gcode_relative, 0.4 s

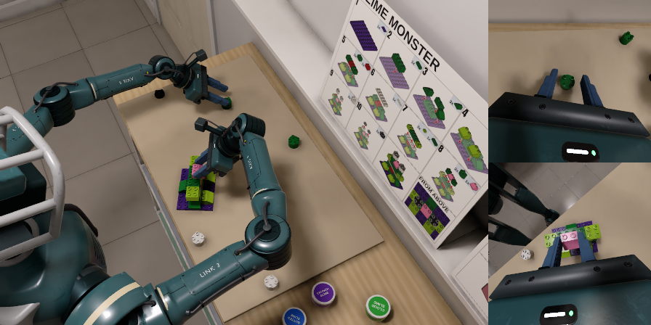R 469 -2 121, -38 49 -78, 79 61 0, 30. L 726 150 59, 54 -55 -64, -71 -70 1, 44. Base. Camera 2 -596 1242, 41 38 -83, 65 -76 -4

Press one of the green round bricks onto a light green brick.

T1 G91 G1 X-2.8 Y5.4 Z-3.9 A-0.2 B0.2 C0.0 S18.4
T2 G91 G1 X0.1 Y0.1 Z-3.5 A0.0 B0.0 C2.8 S44.9
